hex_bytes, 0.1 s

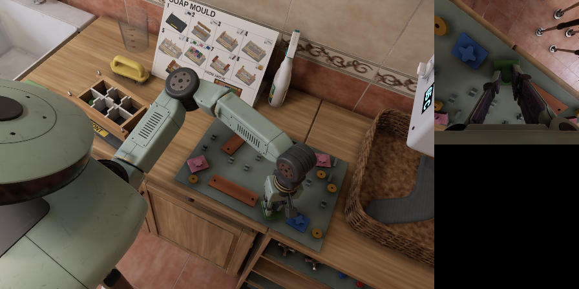R 222 862 384, 0 100 0, -99 0 -15, 20. Base. Camera 911, 6 82 57, 100 -7 0

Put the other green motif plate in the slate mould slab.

75D8997708038007AAFF8800800800
